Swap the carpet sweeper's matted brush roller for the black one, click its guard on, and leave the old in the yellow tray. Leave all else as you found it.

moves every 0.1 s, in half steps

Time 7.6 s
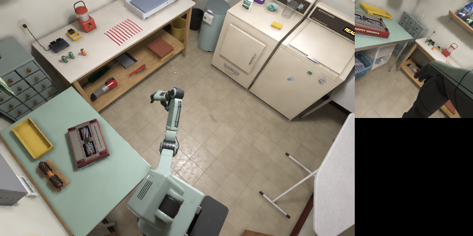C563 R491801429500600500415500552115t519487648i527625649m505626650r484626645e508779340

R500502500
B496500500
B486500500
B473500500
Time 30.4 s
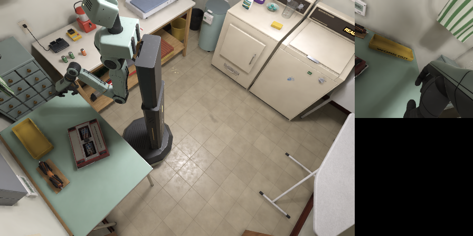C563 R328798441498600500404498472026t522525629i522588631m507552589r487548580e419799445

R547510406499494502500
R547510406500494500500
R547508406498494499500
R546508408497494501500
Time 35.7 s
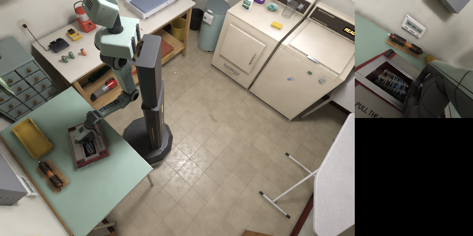C563 R364825367497600499410497457015t522532628i523580630m508552580r487549572e437799452

R497504501
R497500501m500501497r500501497
R497496501
R497492501
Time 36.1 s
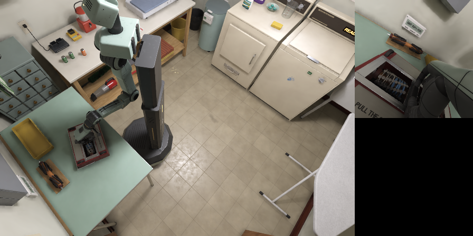C563 R364825367497600499410497457015t522532629i523579631m508553576r487551568e436799451

R497488501m500501499r500501499
R498486499
R500482500
R502486501
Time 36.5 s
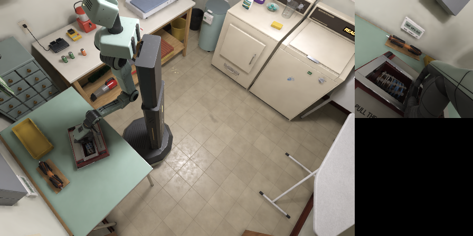C563 R364822367497600499410496457016t522532629i523579631m508554575r487551568e436799451

R500490500
R498488499
R500486500
R502482501
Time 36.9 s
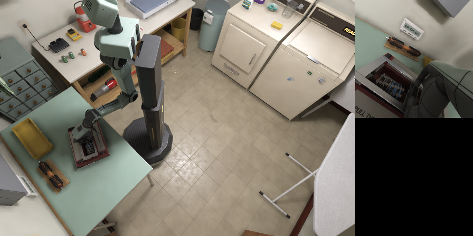C563 R364819367497600499410497457016t522532629i523579631m508554575r487551568e435799450

R502486501
hold
hold
hold
hold
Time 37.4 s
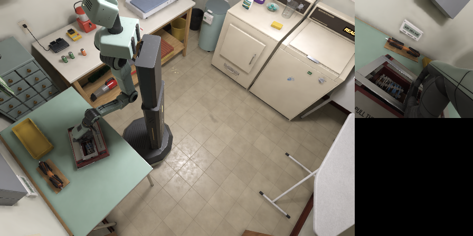C563 R364818367497600499410497457016t522532629i523579631m508554575r487551568e435799449

R497482505
R490468512t501515493i503486493
R469474532t500513494i502487494
R448486557t500512495i502488495
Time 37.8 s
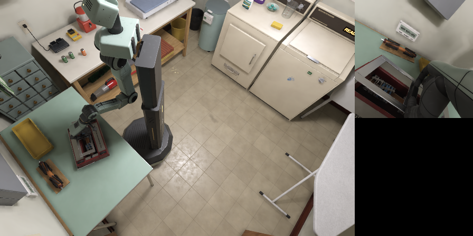C563 R359813372497600499410497457016t522532629i523579631m508554575r487551568e434799447

R437494571t500511495i502489495
R435498574t500510495i502490495
R435500574t501509496
R436500573502500501500i502491496
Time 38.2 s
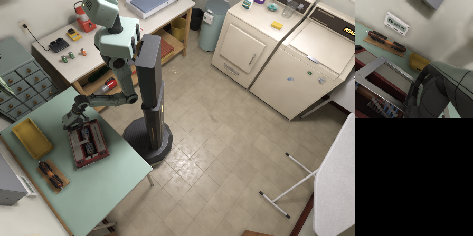C563 R345812389497600499410497457016t522532629i523579631m508554575r487551568e435799446

R435500574
R432500575t500508496
R431502577503500499500
R431500577i501491496
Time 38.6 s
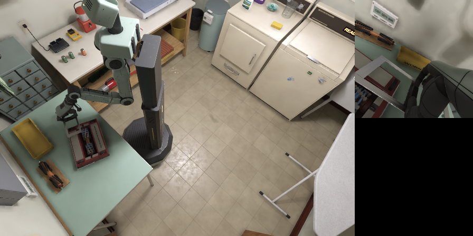C563 R329812406498600499410498457016t522532629i524580631m508554575r487551568e429799443

R433500576t500508497
R433500576
R432500578
R433504576
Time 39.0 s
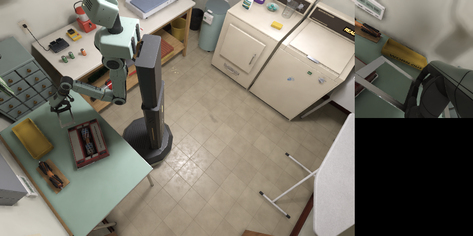C563 R314812423498600499410498457016t522532629i523580631m508554575r487551568e417798442

R444530564
R455560550
R474576528
R495580508503502502500
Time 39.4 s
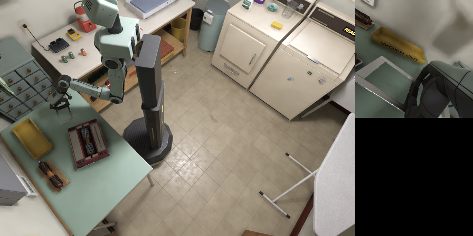C563 R306825433498600500410498457016t522532629i523580631m508554575r487551568e412798445

R504568498
R503548495502500501500
R501534498
R501528498t501507497i501492497
